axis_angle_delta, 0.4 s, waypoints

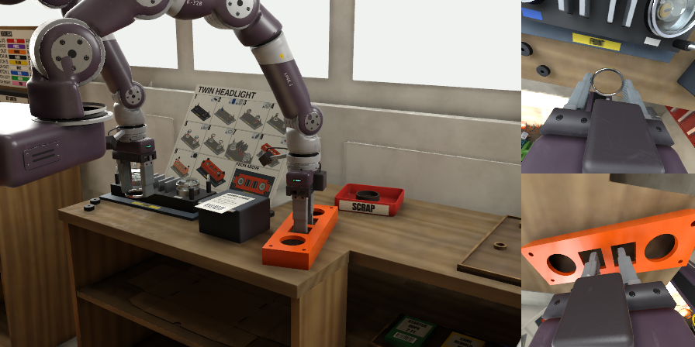R 403 -478 40, 0 -1 -100, -100 -8 0, 36. L 391 -66 73, 1 -2 -100, -16 -99 2, 58. Base. Camera -675 -856 470, 88 39 -27, 40 -92 -1

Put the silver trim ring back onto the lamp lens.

right position: 0.0 0.0 0.0; rotation: -0.81 -0.58 0.08 0.1
left position: 7.2 7.8 4.0; rotation: 0.94 0.31 0.14 0.6; gripper: 4.8
base: 0.0 0.0 0.0
